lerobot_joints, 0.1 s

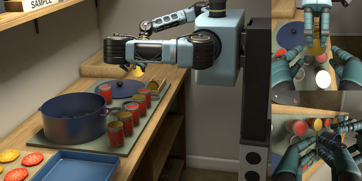R joints 95 70 -107 99 -45 63 100, 458 -212 218, -3 71 -71, -3 71 71, 0, tips 19 -7 130, 19 8 131, -19 8 131, -19 -8 131. L joints 93 15 -101 91 109 -36 68, 455 -161 241, 3 -72 -70, -100 -4 1, 65, tips 19 41 131, 19 -40 131, -19 -41 131, -19 41 131. Torso joints 799. Base. Camera -155 1386 777, 34 -86 -37, -94 -35 -6
{"right_j1.pos": 95.3, "right_j2.pos": 70.4, "right_j3.pos": -107.1, "right_j4.pos": 99.3, "right_j5.pos": -44.8, "right_j6.pos": 63.0, "right_j7.pos": 100.1, "right_grip.pos": 0, "right_thumb_x.pos": 18.6, "right_thumb_y.pos": -7.2, "right_thumb_z.pos": 130.5, "right_index_x.pos": 18.6, "right_index_y.pos": 7.9, "right_index_z.pos": 130.9, "right_middle_x.pos": -18.6, "right_middle_y.pos": 7.7, "right_middle_z.pos": 130.9, "right_ring_x.pos": -18.6, "right_ring_y.pos": -7.5, "right_ring_z.pos": 130.7, "left_j1.pos": 93.3, "left_j2.pos": 15.0, "left_j3.pos": -100.9, "left_j4.pos": 90.7, "left_j5.pos": 108.8, "left_j6.pos": -35.7, "left_j7.pos": 68.5, "left_grip.pos": 58, "left_thumb_x.pos": 18.8, "left_thumb_y.pos": 40.9, "left_thumb_z.pos": 131.3, "left_index_x.pos": 18.6, "left_index_y.pos": -40.4, "left_index_z.pos": 131.2, "left_middle_x.pos": -18.6, "left_middle_y.pos": -40.5, "left_middle_z.pos": 131.3, "left_ring_x.pos": -18.6, "left_ring_y.pos": 40.6, "left_ring_z.pos": 131.4, "t1.pos": 798.8, "forward.pos": 0.0, "left.pos": 0.0, "turn_left.pos": 0.0}

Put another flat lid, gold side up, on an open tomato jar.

{"right_j1.pos": 95.3, "right_j2.pos": 70.4, "right_j3.pos": -107.1, "right_j4.pos": 99.3, "right_j5.pos": -44.8, "right_j6.pos": 63.0, "right_j7.pos": 100.0, "right_grip.pos": 0, "right_thumb_x.pos": 18.6, "right_thumb_y.pos": 0.9, "right_thumb_z.pos": 126.6, "right_index_x.pos": 18.6, "right_index_y.pos": -4.5, "right_index_z.pos": 124.8, "right_middle_x.pos": -18.6, "right_middle_y.pos": -5.0, "right_middle_z.pos": 124.9, "right_ring_x.pos": -18.6, "right_ring_y.pos": 3.8, "right_ring_z.pos": 124.9, "left_j1.pos": 89.6, "left_j2.pos": 10.2, "left_j3.pos": -101.5, "left_j4.pos": 85.4, "left_j5.pos": 107.5, "left_j6.pos": -33.2, "left_j7.pos": 67.3, "left_grip.pos": 58, "left_thumb_x.pos": 18.8, "left_thumb_y.pos": 40.7, "left_thumb_z.pos": 131.3, "left_index_x.pos": 18.6, "left_index_y.pos": -40.9, "left_index_z.pos": 131.2, "left_middle_x.pos": -18.6, "left_middle_y.pos": -41.0, "left_middle_z.pos": 131.3, "left_ring_x.pos": -18.6, "left_ring_y.pos": 40.2, "left_ring_z.pos": 131.4, "t1.pos": 798.8, "forward.pos": 0.0, "left.pos": 0.0, "turn_left.pos": 0.0}
